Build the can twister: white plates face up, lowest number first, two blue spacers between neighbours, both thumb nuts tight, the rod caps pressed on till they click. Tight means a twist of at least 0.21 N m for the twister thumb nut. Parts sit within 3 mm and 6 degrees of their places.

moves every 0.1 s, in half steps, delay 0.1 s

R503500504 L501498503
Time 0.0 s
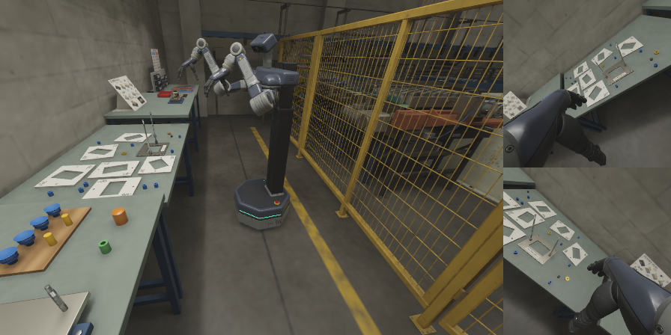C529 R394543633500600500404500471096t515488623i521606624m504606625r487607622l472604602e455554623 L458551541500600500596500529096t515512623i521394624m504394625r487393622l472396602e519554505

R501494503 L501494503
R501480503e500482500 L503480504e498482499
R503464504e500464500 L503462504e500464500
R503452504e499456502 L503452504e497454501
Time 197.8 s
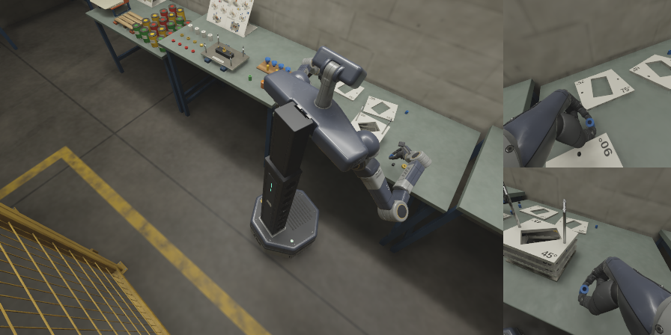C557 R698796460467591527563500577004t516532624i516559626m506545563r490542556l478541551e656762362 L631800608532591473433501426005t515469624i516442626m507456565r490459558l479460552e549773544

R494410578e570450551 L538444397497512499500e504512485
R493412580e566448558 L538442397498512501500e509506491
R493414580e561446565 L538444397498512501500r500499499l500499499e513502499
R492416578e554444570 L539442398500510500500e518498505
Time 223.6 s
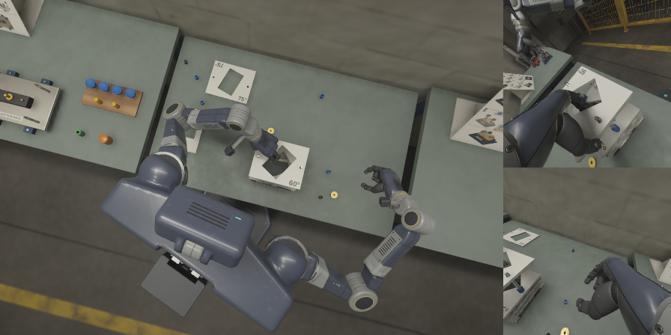C583 R608746267459591511528500596018t515523624i515570625m507543574r490541566l478539560e592736174 L519765294499600500417500555060t515491625i523418625m507415625r490457556l478459551e439759328

hold
hold
L498490502
L498484502
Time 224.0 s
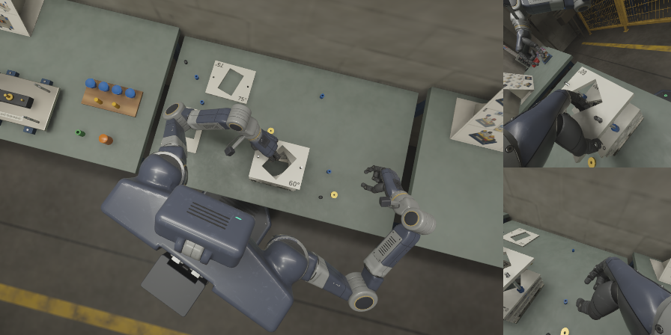C583 R608746267459591511528500596018t515523624i515570625m507543574r490541566l478539560e592736174 L519766294499600499417500555060t515491625i523418625m507415625r490457556l478459551e439759328

L498486500
hold
hold
hold
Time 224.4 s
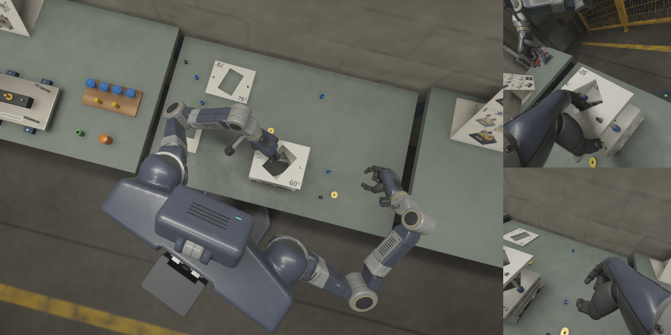C583 R608746267459591511528500596018t515523624i515570625m507543574r490541566l478539560e592736174 L519764294499600500417500555060t516491625i523418625m507415625r490457556l478459551e440758329

L498496502494500504500
L498494502488502508500
L498494502492502506500
hold
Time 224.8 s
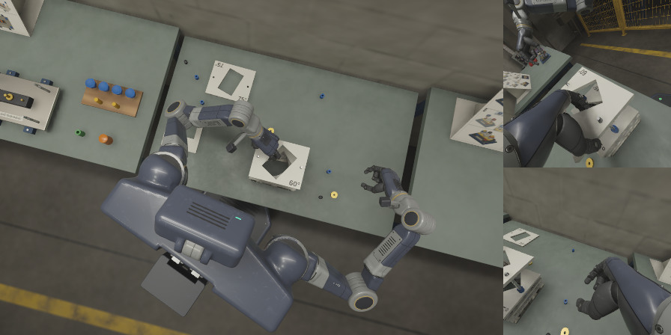C583 R608746267459591511528500596018t515523624i515570625m507543574r490541566l478539560e592736174 L519763295495600495417499556060t515491625i523418625m507415625r490457556l478459551e441757329

L498502500
L496506500
L494504502
L494500502
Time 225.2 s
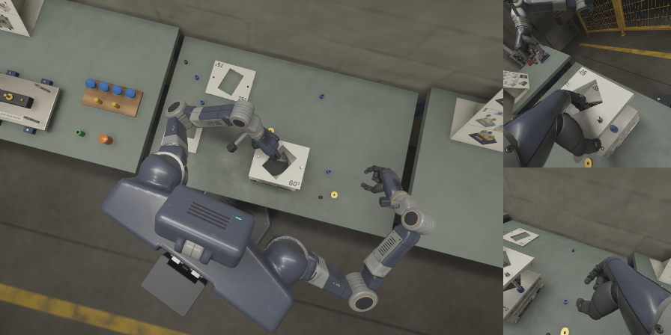C583 R608746267459591511528500596018t515523624i515570625m507543574r490541566l478539560e592736174 L519764295494600495417498556060t515491625i523418625m507415625r490457556l478459551e441757329

L494500498
L496500496
L498498496
L502498498
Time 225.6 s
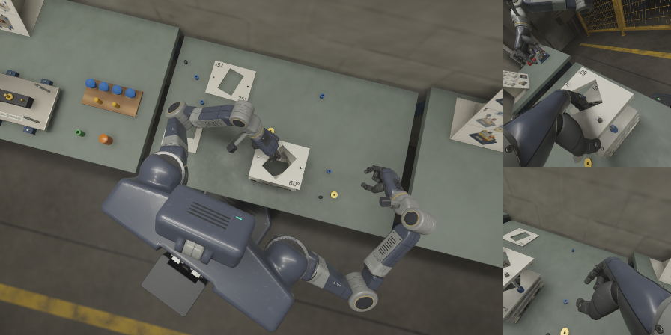C583 R608746267459591511528500596018t515523624i515570625m507543574r490541566l478539560e592736174 L519765294494600495417498556060t515491625i523418625m507415625r490457556l478459551e441758329

L502498502
L498498504
L496498504
L494500500
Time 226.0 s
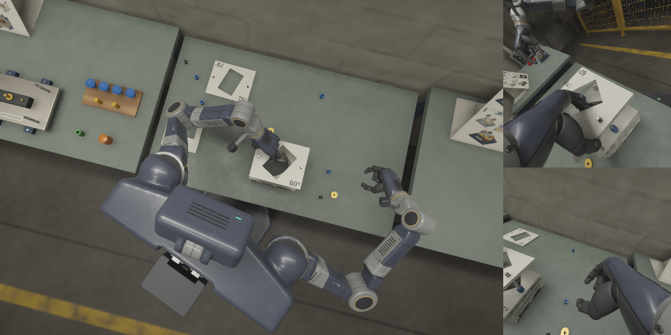C583 R608746267459591511528500596018t515523624i515570625m507543574r490541566l478539560e592736174 L520765295494600495417498556060t516491625i523418625m507415625r490457556l478459551e442758329

L494502500
L496502500
hold
L498500500
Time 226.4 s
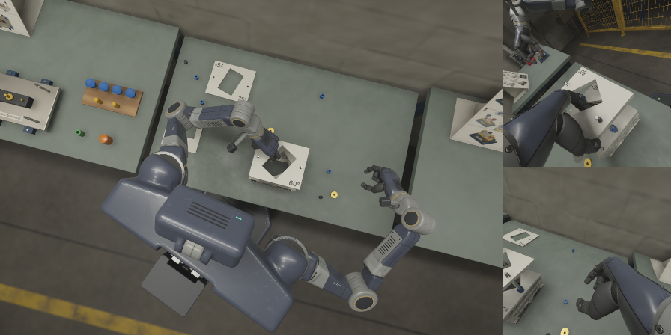C583 R608746267459591511528500596018t515523624i515570625m507543574r490541566l478539560e592736174 L519765295494600495417498556060t515491625i523418625m507415625r490457556l478459551e441758328

hold
hold
L496512500
L496528500e484514486
L496544500e478522480
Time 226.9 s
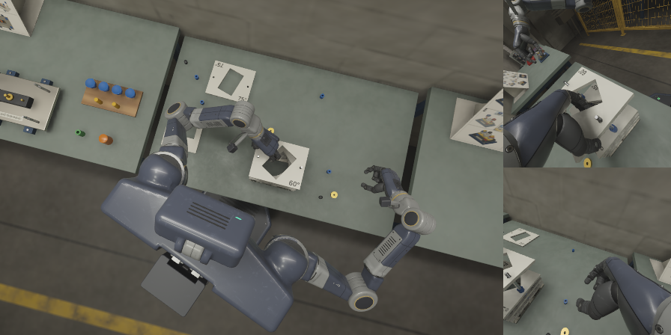C583 R608746267459591511528500596018t515523624i515570625m507543574r490541566l478539560e592736174 L519766295494600495417498556060t516491625i523418625m507415625r490457556l478459551e440759328

L496552500500498498500
L496552500
L496544498502500498500
L496534498
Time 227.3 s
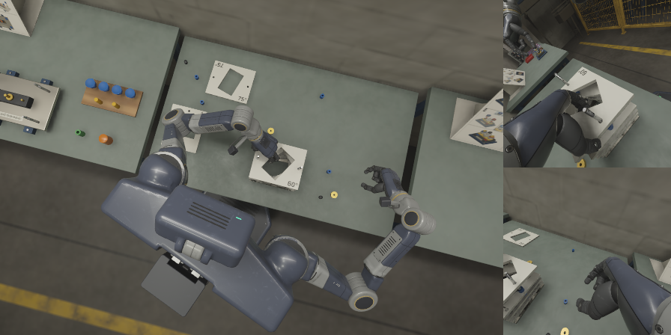C583 R608746267459591511528500596018t515523624i515570625m507543574r490541566l478539560e592736174 L519778295495600495417498555060t515491625i523418625m507415625r490457556l478459551e436765322

L496522500
L496510500
L498502500500500498500
hold
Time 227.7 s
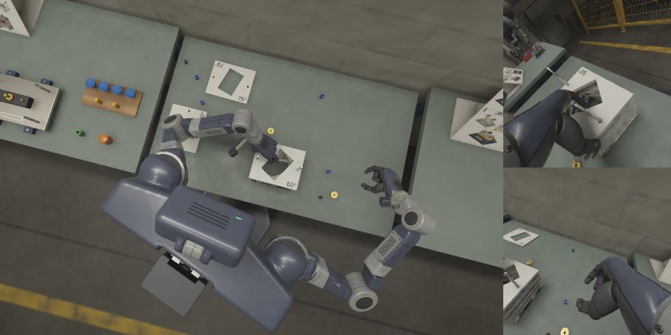C583 R608746267459591511528500596018t515523624i515570625m507543574r490541566l478539560e592736174 L519783294495600496417498555060t515491625i523418625m507414625r490457556l478459551e434768319

hold
L496498500t501475497i500513499m499513498
L496498500500500500500t500492500i500504500m500505500
Lt500501500i500499500m500499500
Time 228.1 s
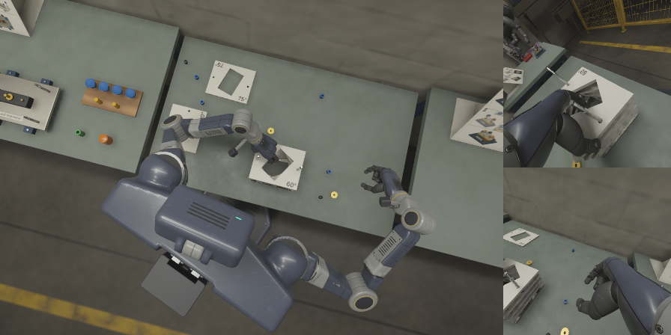C583 R608746267459591511528500596018t515523624i515570625m507543574r490541566l478539560e592736174 L519784294495600496417498555060t515491625i523418625m507414625r490457556l478459551e434768319

Lt500502500i500498500m500498500
Lt500503500i500497500m500497500
Lt500504500i500496500m500497500
L498500498t500509500i500491500m500491500r500500503l500500503
